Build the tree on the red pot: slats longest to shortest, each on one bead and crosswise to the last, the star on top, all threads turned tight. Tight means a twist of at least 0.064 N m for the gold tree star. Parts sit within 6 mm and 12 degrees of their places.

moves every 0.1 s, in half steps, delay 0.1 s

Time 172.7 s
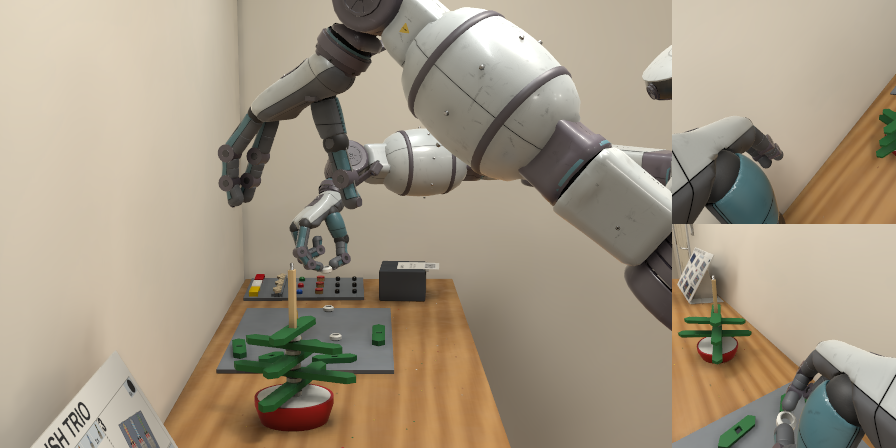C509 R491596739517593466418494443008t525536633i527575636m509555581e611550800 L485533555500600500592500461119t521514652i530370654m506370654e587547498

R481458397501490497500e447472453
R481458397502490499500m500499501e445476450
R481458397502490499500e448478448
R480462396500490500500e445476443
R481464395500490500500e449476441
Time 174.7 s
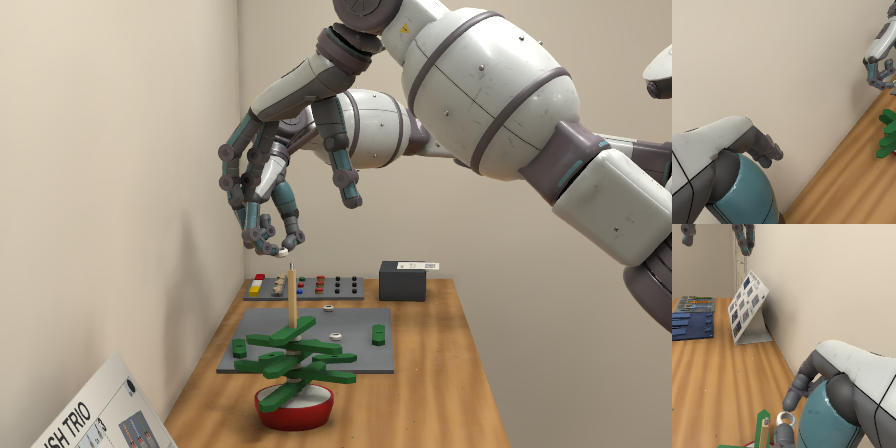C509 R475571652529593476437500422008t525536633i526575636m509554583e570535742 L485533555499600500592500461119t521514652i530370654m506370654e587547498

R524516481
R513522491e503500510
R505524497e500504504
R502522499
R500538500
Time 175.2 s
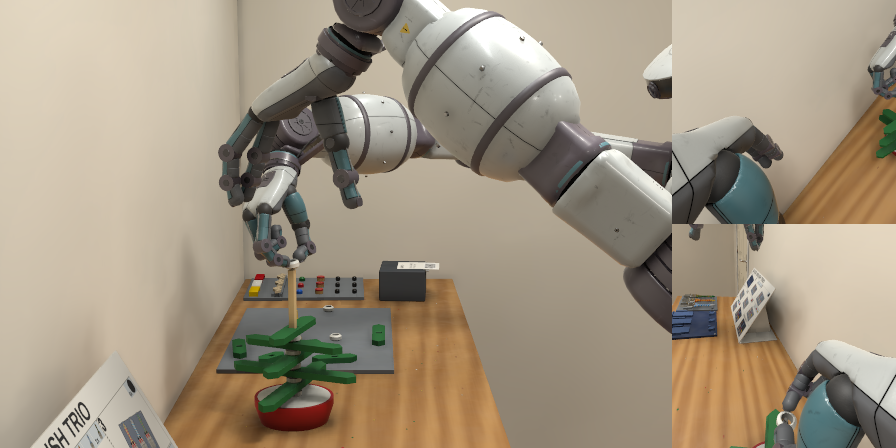C509 R479575648529593477437500422008t525536633i526575636m509554583e571535745 L485533555499600500592501461119t521514652i530370654m506370654e587547498

R500558500
R500580500i501496499e496540505
R499592498t499504499m500501498e495544503
R500574500t500504499i501496499m500501497e498540505
R501550502500500500500t500504499i500496499e499526503
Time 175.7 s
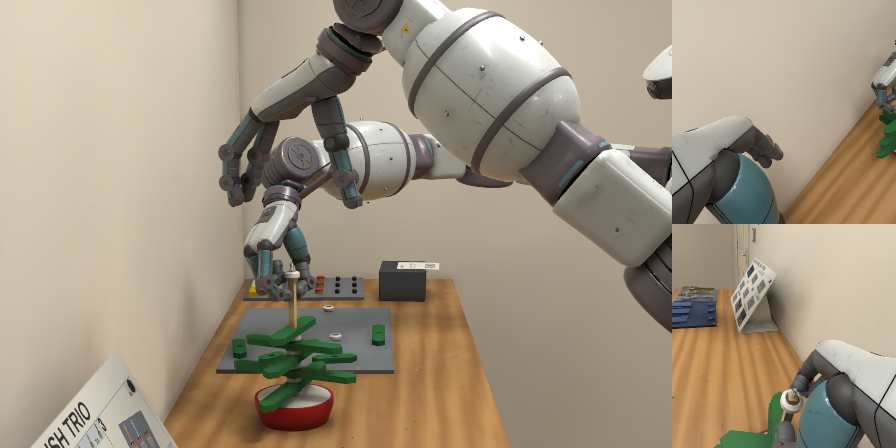C509 R479594648529593477438500422003t524540632i528571634m509555582e570546747 L485533555499600500592500461119t521514652i530370654m506370654e587547498

R503522501t500504499m500501498
hold
R501500502t501503500i501495499m500500499
R500500500m500500499 L505500497
Rt501503499i501494498 L523504488498502496500
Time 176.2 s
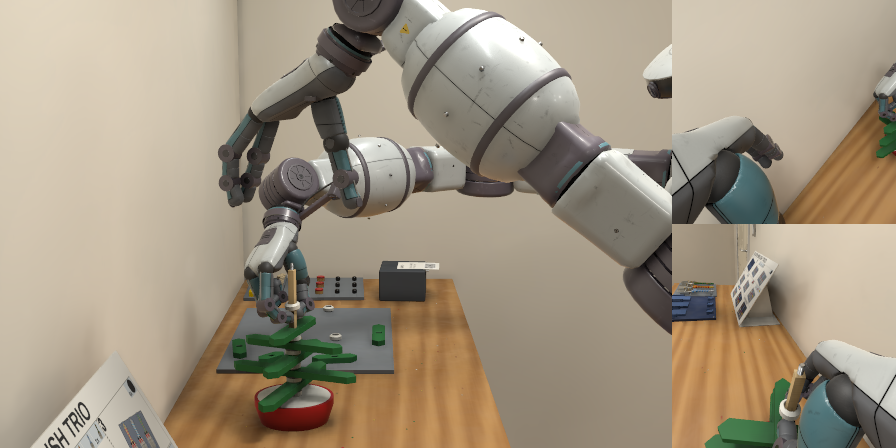C509 R479598648529593476438500422000t524543632i527570635m509556580e570548747 L485533554499600500592500461119t521514652i530370654m506370654e587548498

L544510480496504493500
L563516470496504488500
L575516463495504487500e490566512
L572514465495504487500e514534497
L563510470494504488500e523510488
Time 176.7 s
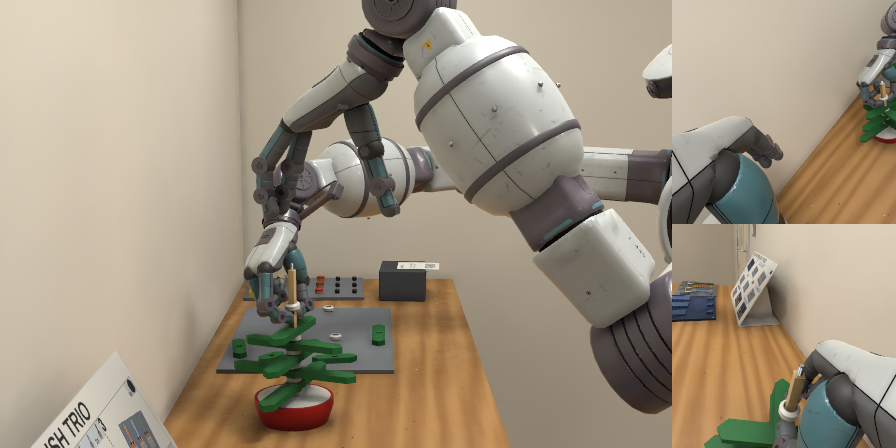C509 R479598648529593476438500422000t524542632i527569635m509556579e570547746 L498536548505600498591495458119t521514652i530370654m506370654e580567503

Rt500502500i500497498 L556510473494504488500e525506487
Ri501496498 L543508478494502489500e529492483
Rt501503500 L532506483496502493500e533484481
Rt501502500i501497499 L529506487498502492500e532490483
L528502485e530486484
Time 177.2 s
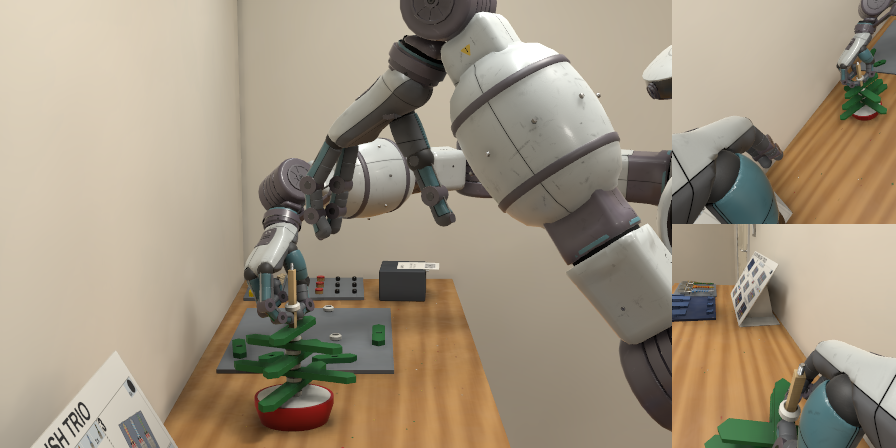C509 R479598648529593476438500422000t524542632i528569635m509556579e570547746 L512539541513599494589486456119t521514652i530370654m506370654e589569498

Rt501500500i500498499m500499502 L527506486497502495500e530490484
Rm500499503 L528506488497502495500e533492485
Rt500501499m500499503 L528502488497502495500e531490486
Ri500497498 L527506486e529490487
Ri500498499m500500501 L528506485499502494500e529492487
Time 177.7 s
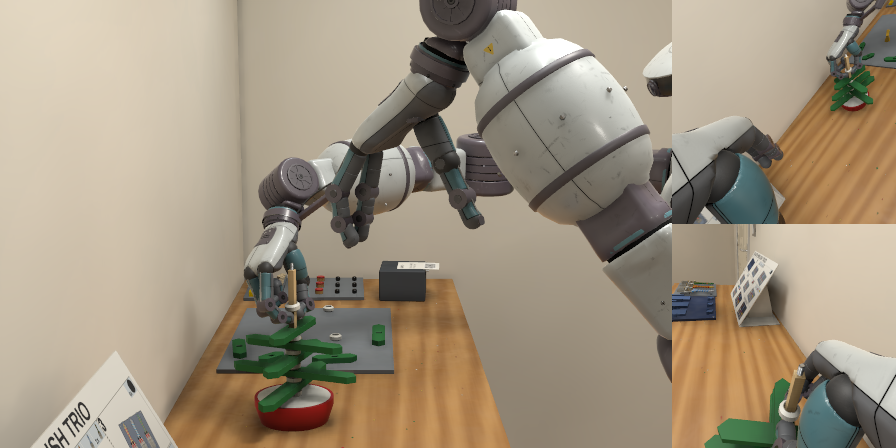C509 R479598648529593477438500422000t524542633i527569635m509555581e570547746 L519540537517598492587481455119t521514652i530370654m506370654e596567495

Ri501497498m500500501 L528504485e532490488
L528506488498500496500e530490489
Rt500501500 L528506488497500495500e530490489
Ri500498499 L530506484497502495500e536488488
Rt501501500i500497499 L536506482497502495500e541488488
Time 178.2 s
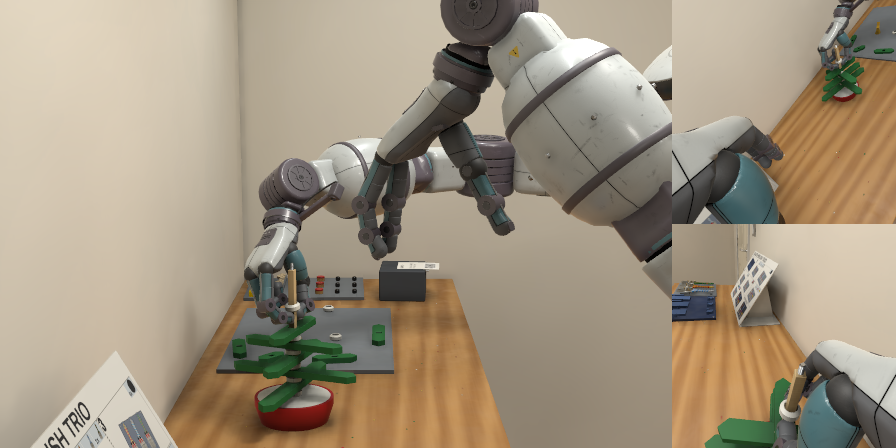C509 R479598648529593476438500422000t524542632i528569635m509555583e570548747 L527542534521597490586477454119t521514652i530370654m506370654e604565492

Rt501502500 L542508481497502495500e545490488
Rm500500499 L542508481498502492500e545488488
Rt501503499i501496498m500501498 L544508477498502492500e550486488
Rm500501497 L556512473497504490500e563482487
Rt501504499i501494498 L567512468495504491500e577478487
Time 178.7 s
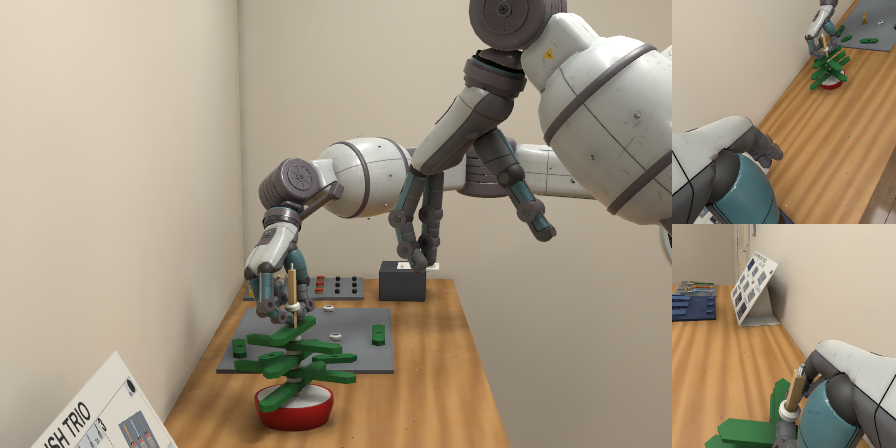C509 R479598648529593476438500422000t524542633i528569635m509555581e570548747 L539544527527595487583470453119t521514652i530370654m506370654e621561487

Rt501505499m500500498e499496498 L575514463494504489500e591474489
L584518461494504488500e600472493
Ri501494497 L585516460495506487500e602474497
Rt501504498i501495497 L583516459495506487500e596472502
L569514464494504489500e586474505
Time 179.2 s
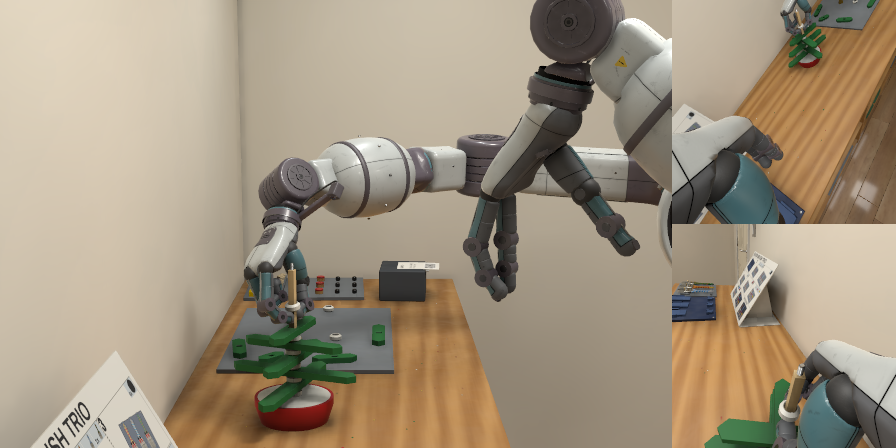C509 R479598648529593476438500422000t524543633i527569636m509556579e570547746 L561548517536591480577459451119t521514652i530370654m506370654e647554486

Ri501494496 L554512474495502491500e566480506
L533506485e534490505
Le514498502
L500500500499500498500
hold
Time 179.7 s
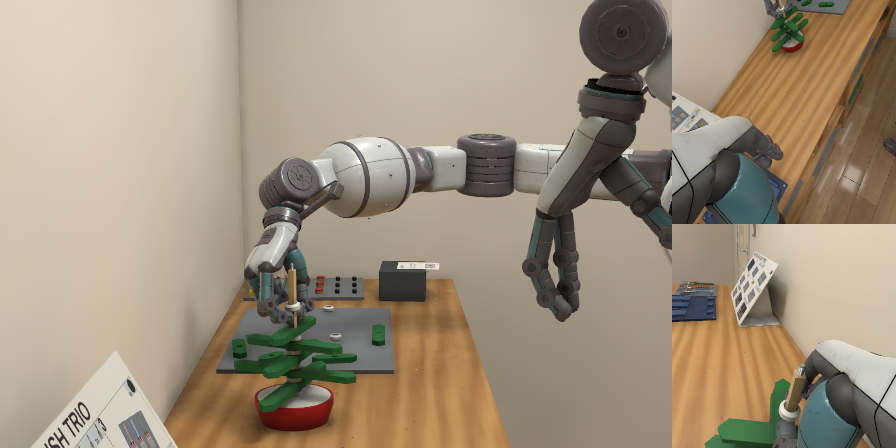C509 R479598648529593476438500422000t524543633i527569635m509556579e570548746 L571550511540589477574454451119t521514652i530370654m506370654e656552487

Ri501494498
R501502502t500502500i500497499 L486502512500498500500
R501504502t500499500i500500499 L466506526501494497500
R500504500i500501500 L443510546501492497500
R498502501 L424514562501490497500
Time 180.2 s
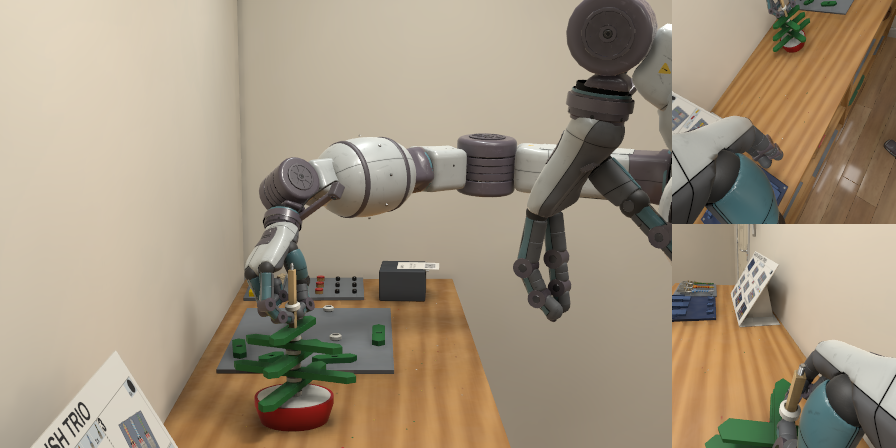C509 R479598648529593476438500422000t524543633i527570635m509556579e570548747 L568551514542588478574453452119t521514652i530370654m506370654e653551486

R498498501t500499500i500501500 L416516568500488496500e402500497
Rt500497500i500502500 L414514569500486496500e394506501
Rt500494500i499507499m500499502 L414514569501486497500e386516507
Rt500491500i498513499m500499507 L414514569499488498500e391514511
Rt500490501i498513500m500500507 L415514571499488498500e400500516
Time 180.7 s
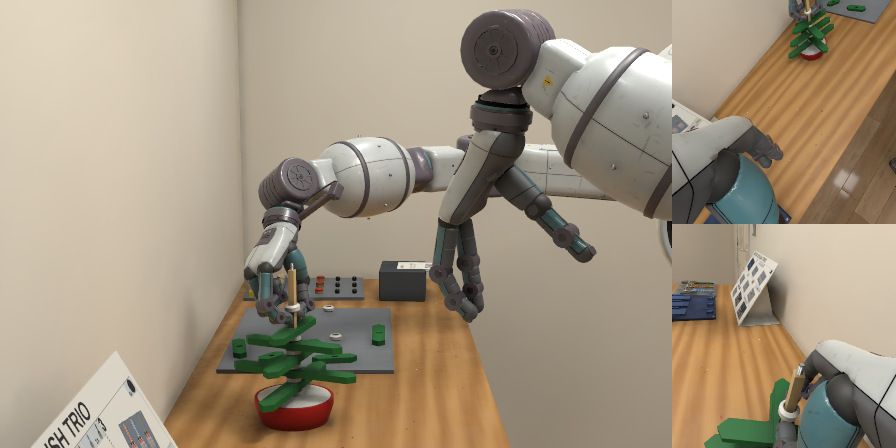C509 R479598648529593477438500422007t524538633i527575635m509555580e570547747 L544555534548586484578450462119t521514652i530370654m506370654e620551487

Rm500500508 L417514570501488497500e400504520
Rt500497500m500500507 L417514570501488497500e403500526
Rt500501500 L414514569501488497500e406494528
Rm500500503 L414516569501488497500
Rm500500502 L416514568502486499500
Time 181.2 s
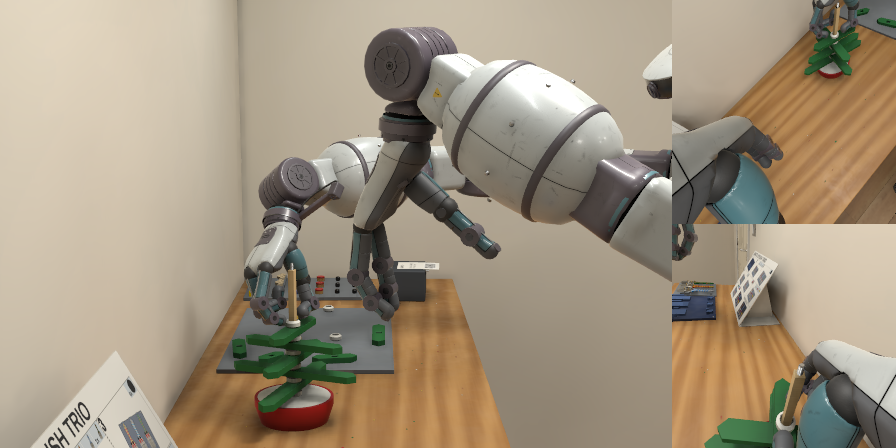C509 R479598648529593477438500422020t524530633i525586635m509554591e570548746 L524558552552585489579447470119t521514652i530370654m506370654e599551493

R489494510 L416516568502486499500
R476484524 L416516568499488498500
R477486548500506500500 L416514568499488498500
R493498573500514500500e524490555 L416516568502488499500e430476548
R513510595500520500500e539490588 L417516570502486499500e432474547
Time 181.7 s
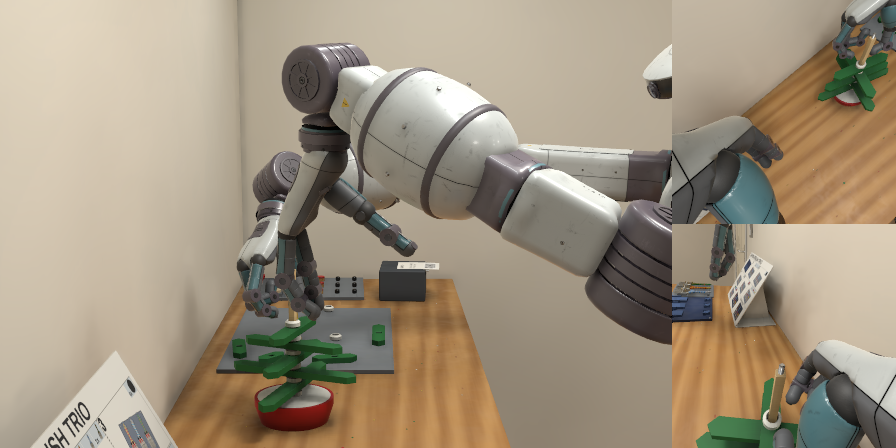C509 R475596655528593476435500424019t524531633i525586635m509554593e572547751 L499562572556583497581444481119t521514652i530370654m506370654e572546507

R531516599500522500500e551490602 L420510571502486499500e430474552
R539522597500524500500e559492605 L417514570502488499500e432482556
R540524594500524500500e565492599 L415516567502488499500e432480565
R540524594499522498500e566490592 L415518567502488499500e439474561
R540524594499522498500e568490584 L417516566502486499500
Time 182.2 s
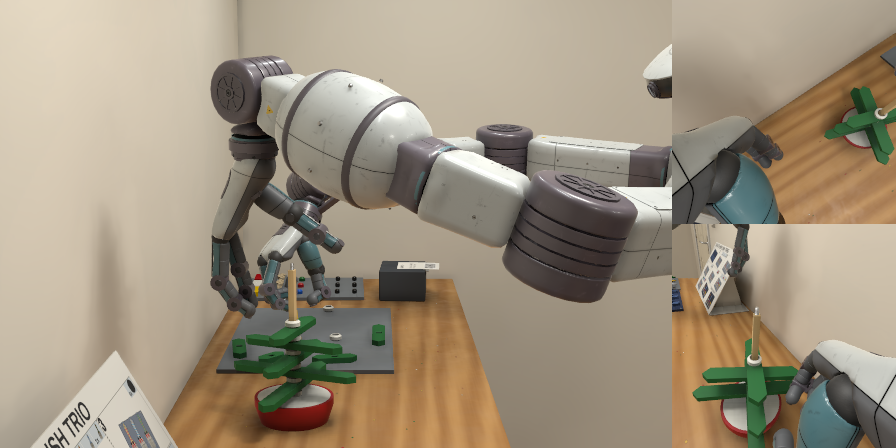C509 R483600678523593471422500438019t524531633i525586635m509554593e585545773 L479565590559581504581442489119t521514652i530370654m506370654e556541521

R540524594500524500500e570490579 L430512556502488499500
R540526594500524500500e572492573 L446512544500492500500
R540526594500522500500e573492568 L468506526501496502500
R540526594500522500500e572492562 L488504508501498502500
R541528592500522500500e569492554
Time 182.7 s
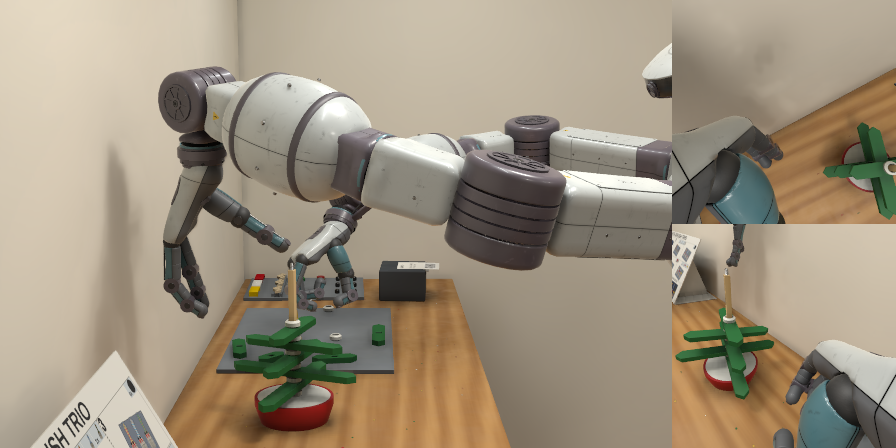C509 R493607703516593466410499456019t524531633i525586635m509554593e604542793 L462568604560580510580441495119t521514652i530370654m506370654e544536536

R540528590501522497500e569496550
R539532592501522497500e566498545
R537532593500522500500e570496543
R539532592500520500500e570498540
R541532592502520499500
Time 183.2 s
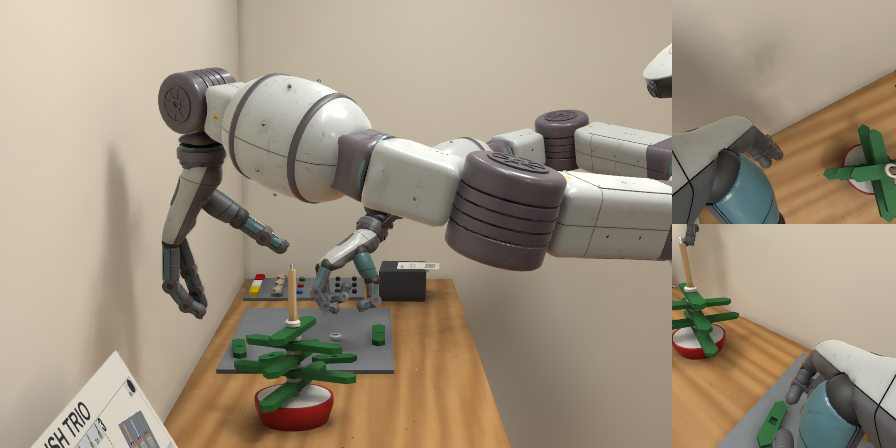C509 R504615728508593463403499476019t524531633i525586635m509554593e623541807 L462568604559580511581441495119t521514652i530370654m506370654e544537535

R538534591502520499500
R538534591500520500500e568506530
R537538589500520500500e566506527
R536536587502518499500e558506522
R531532572501516497500
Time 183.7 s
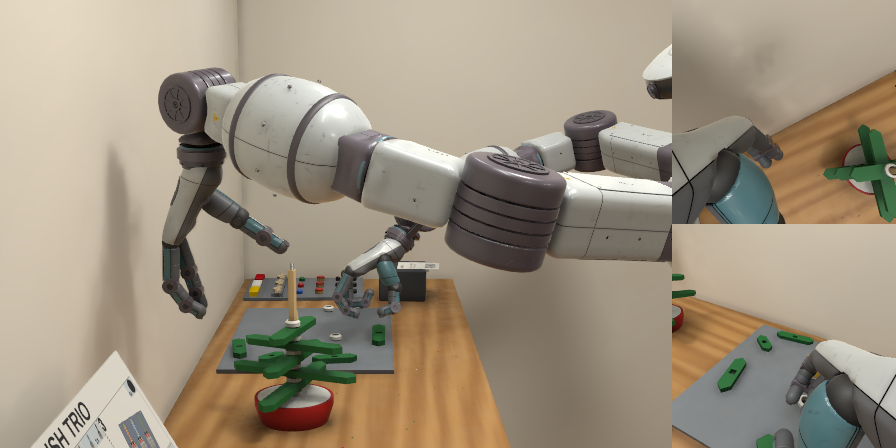C509 R515625755501593462400499497019t524531633i525586635m509554593e645543816 L462568604559580511581441495119t521514652i530370654m506370654e544536535

R524524555500512500500
R515518533500508500500
hold
R500500500502500499500
hold
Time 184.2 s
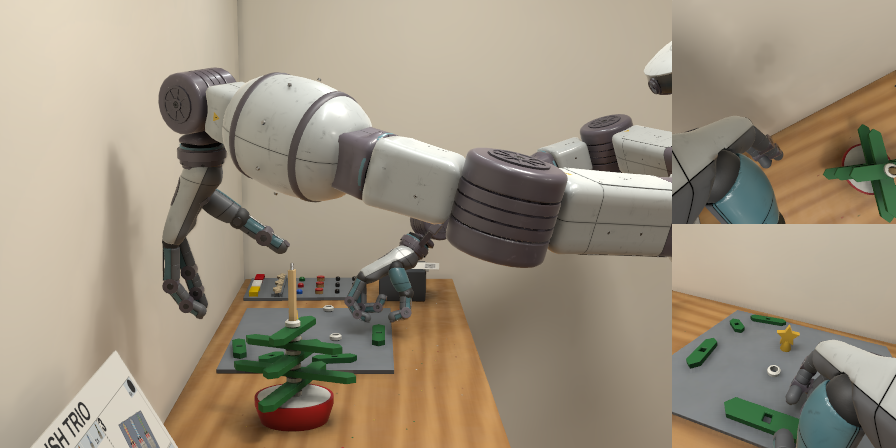C509 R519630765498592462400500505019t524531633i525586635m509554593e650545818 L462568604559580511581441495119t521514652i530370654m506370654e544536535

R500500500i500499500
R494508489t500503500i500496500
R489520474t501504500i501495500
R490528467501500502500i501495500
R495528473t500503500i500495500
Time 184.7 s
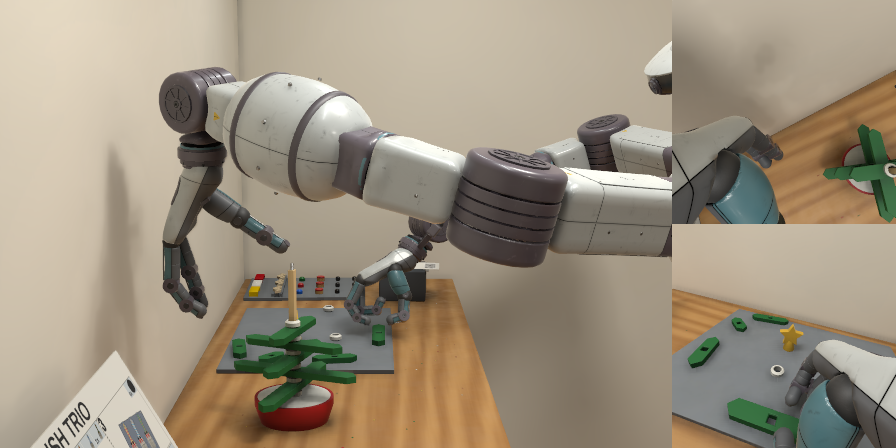C509 R518633762498593463400500504014t524534633i526582635m509554593e647546817 L462568604559580511581441495119t521514652i530370654m506370654e544536535

R499518485i500495500
Rt500497500i501495500
R502502499t500499499i500499499
Rt501503498i501497498m500500497
Rt501508497i501496497m500499496
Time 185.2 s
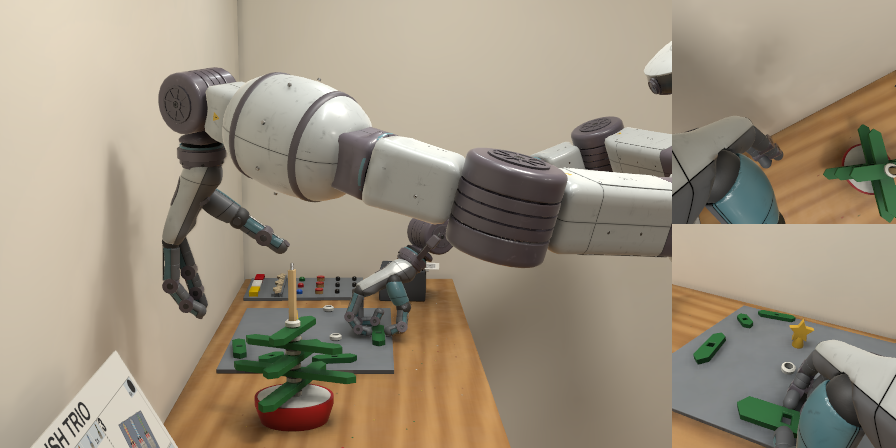C509 R518636759497593463400499504012t524533633i526577635m509554593e645546817 L462568604559580511581441495119t521514652i530370654m506370654e544536535

Ri501495498
Rt500507498i501493498m500500496 L508496485503506501500
Rm500500496 L519492463504514503500
R498484496m500500496e503488501 L531488439506522503500
R497462490500498500500m500500496e499478498 L540484421508528503500
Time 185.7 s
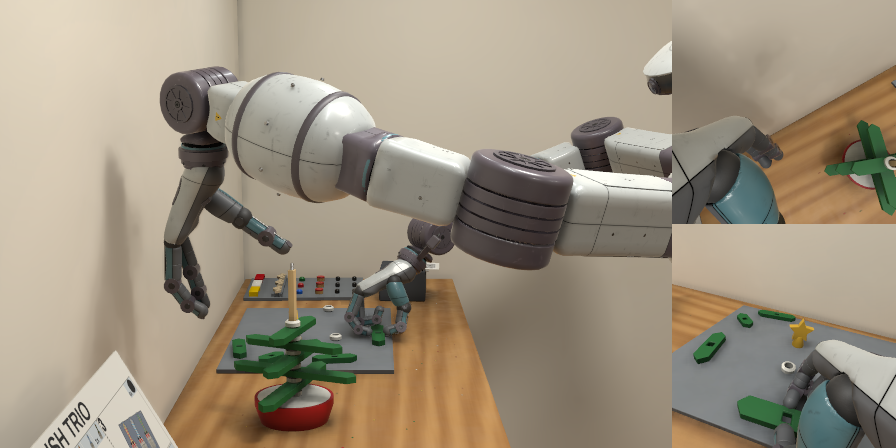C509 R517636759497593463400499504009t525536633i527577635m509554587e645546817 L464568600559580509581442491119t521514652i530370654m506370654e547536532

R488444468500490500500m500500496 L543482410510532502500
R473438440500480500500 L544480412510534502500
R468446420499472498500m500500497 L545486409509534500500e542520456
R462444414499470498500 L542482411509534500500
R462444414500470500500m500501498e432494470 L543484410508534498500
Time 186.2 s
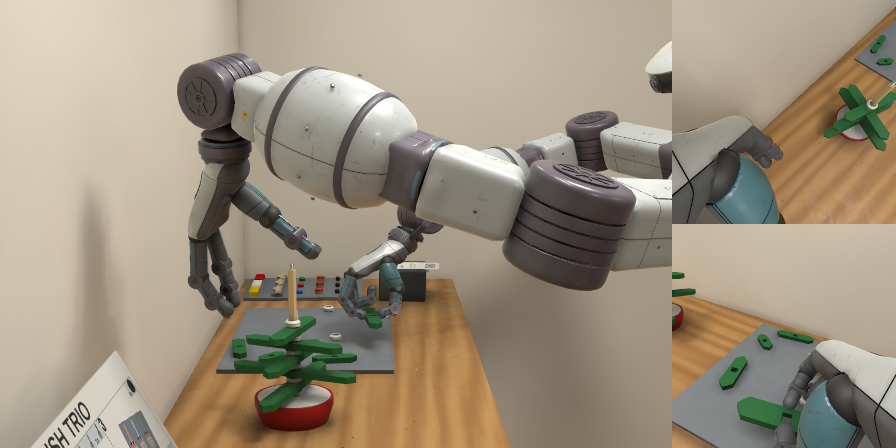C509 R513623747502593463400499491009t524536633i527577635m509554582e639542814 L476563577557582498576446463119t521514652i530370654m506370654e559539518

R464444413500470500500e431492466 L546480411508534498500
R464442413498470501500m500502498e429496463 L546480411510534497500
R467444414497470499500e430498460 L546482411509534495500
R472456433500478500500e444496466 L533486429507528496500
R482474460500486500500 L519490459504518498500
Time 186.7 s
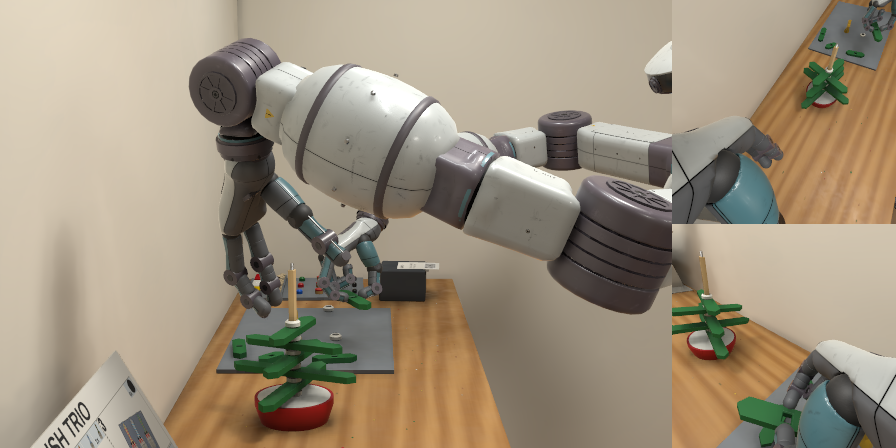C509 R503606722514593465408499462010t524536633i527577635m509556578e618540803 L488558550555582486557450435119t521514652i530370654m506370654e571542508

R488484477498492501500 L512492476501510497500
R493486481498494501500 L513492482501508497500
R492486480500492500500 L512496480501508497500
R491486478500492500500 L510498477502508499500
R490488476500492500500e489502492 L509496475502508499500e511486494
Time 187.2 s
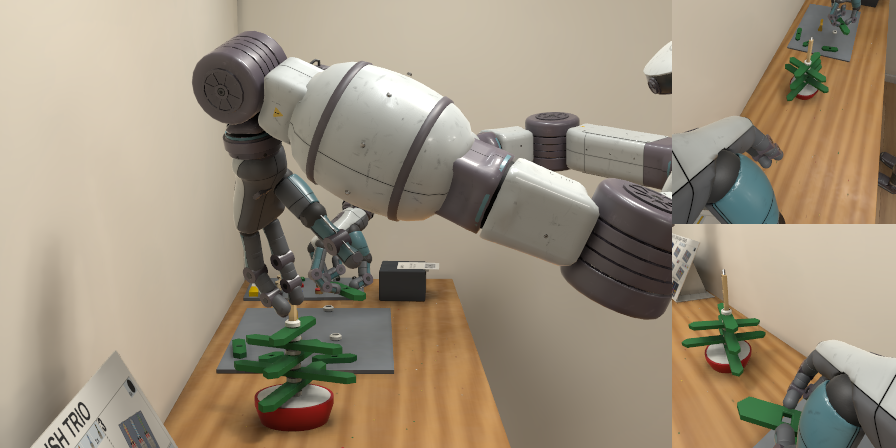C509 R501602716516593466411499455010t524536633i527577635m509556578e614541801 L492556544555582483551451429119t521514652i530370654m506370654e572543507

R491488478499494498500e481496485 L510496477502508499500e511480494
R492486480499494498500e481494485 L512492480502510499500e515478494
R492486480500492500500e481496485 L512496480502510499500e511482494
R492486480500492500500 L511496478502508499500e511482494
R492486480500494500500 L510496477502508499500e515478494
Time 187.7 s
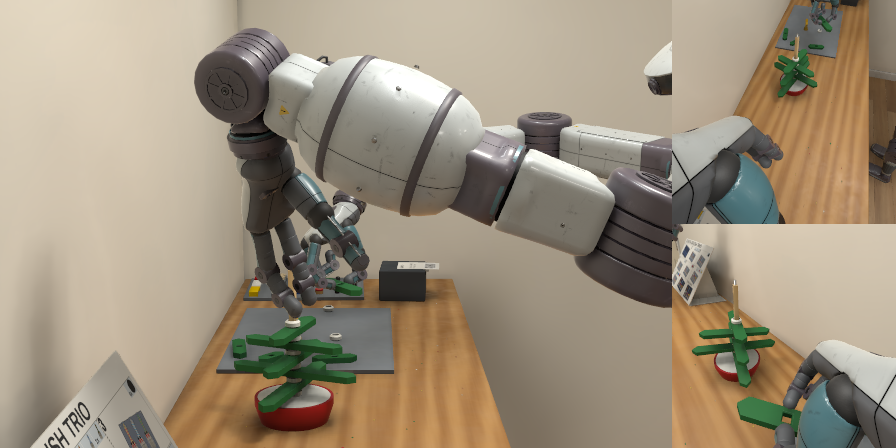C509 R498598710519593468414499448010t524536633i527577635m509556578e608540796 L495555537554582479544452424119t521514652i530370654m506370654e576538505

R491488478500494500500 L510496477502508499500e513476495
R491486478500492500500 L510494477504508498500e512478496
R492484480500492500500 L513494477504510498500e513478495
R493488479500494500500t502506498i501493496 L511496478501510497500e514478497
R490486476500492500500 L512494476501510497500e512474498
